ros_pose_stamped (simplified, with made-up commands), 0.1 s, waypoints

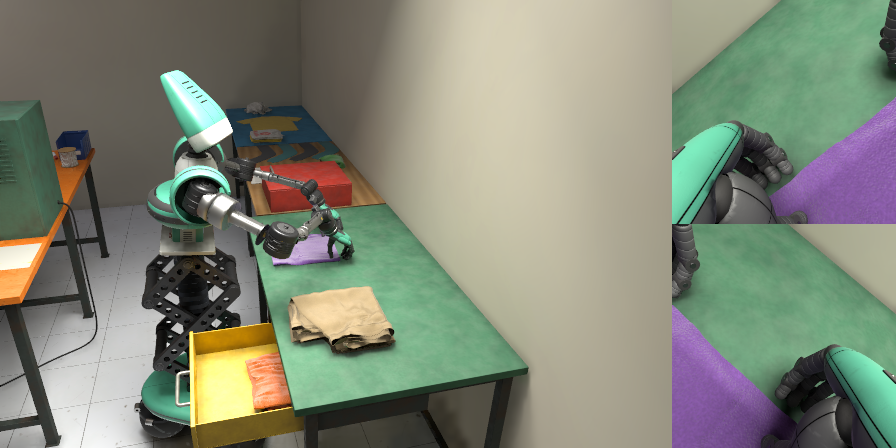R 542 -53 820, -12 11 -99, 98 17 -10, 35, tips 15 22 124, 21 72 125, 4 72 125, -13 73 121, -28 75 109. L 555 134 818, -12 -11 -99, -97 23 10, 36, tips 15 -21 124, 21 -72 125, 4 -72 125, -12 -73 122, -28 -75 109. Base. Camera 72 -1836 1841, 23 87 -43, 97 -25 1
right_pose: {position: {x: 0.5425, y: -0.0528, z: 0.8204}, orientation: {x: -0.644, y: -0.761, z: -0.001, w: 0.080}}
right_gripper: {position: 0.0354}
right_thumb: {thumb_x: 0.0149, thumb_y: 0.0217, thumb_z: 0.1242}
right_index: {index_x: 0.0209, index_y: 0.0720, index_z: 0.1250}
right_middle: {middle_x: 0.0039, middle_y: 0.0722, middle_z: 0.1252}
right_ring: {ring_x: -0.0127, ring_y: 0.0729, ring_z: 0.1214}
right_little: {little_x: -0.0278, little_y: 0.0749, little_z: 0.1091}
left_pose: {position: {x: 0.5547, y: 0.1340, z: 0.8184}, orientation: {x: 0.622, y: -0.779, z: 0.005, w: 0.083}}
left_gripper: {position: 0.0356}
left_thumb: {thumb_x: 0.0152, thumb_y: -0.0215, thumb_z: 0.1244}
left_index: {index_x: 0.0211, index_y: -0.0721, index_z: 0.1248}
left_middle: {middle_x: 0.0039, middle_y: -0.0720, middle_z: 0.1250}
left_ring: {ring_x: -0.0122, ring_y: -0.0729, ring_z: 0.1218}
left_little: {little_x: -0.0276, little_y: -0.0752, little_z: 0.1089}
base: {forward: 0.0000, left: 0.0000, turn_left: 0.000}

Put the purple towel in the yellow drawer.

right_pose: {position: {x: 0.5418, y: -0.0530, z: 0.8170}, orientation: {x: -0.644, y: -0.761, z: -0.001, w: 0.080}}
right_gripper: {position: 0.0357}
right_thumb: {thumb_x: 0.0146, thumb_y: 0.0216, thumb_z: 0.1244}
right_index: {index_x: 0.0208, index_y: 0.0722, index_z: 0.1250}
right_middle: {middle_x: 0.0039, middle_y: 0.0716, middle_z: 0.1251}
right_ring: {ring_x: -0.0127, ring_y: 0.0733, ring_z: 0.1214}
right_little: {little_x: -0.0277, little_y: 0.0752, little_z: 0.1091}
left_pose: {position: {x: 0.5541, y: 0.1336, z: 0.8156}, orientation: {x: 0.621, y: -0.779, z: 0.006, w: 0.081}}
left_gripper: {position: 0.0358}
left_thumb: {thumb_x: 0.0154, thumb_y: -0.0213, thumb_z: 0.1244}
left_index: {index_x: 0.0211, index_y: -0.0724, index_z: 0.1248}
left_middle: {middle_x: 0.0039, middle_y: -0.0729, middle_z: 0.1250}
left_ring: {ring_x: -0.0123, ring_y: -0.0733, ring_z: 0.1218}
left_little: {little_x: -0.0275, little_y: -0.0750, little_z: 0.1089}
base: {forward: -0.0001, left: 0.0005, turn_left: 0.000}
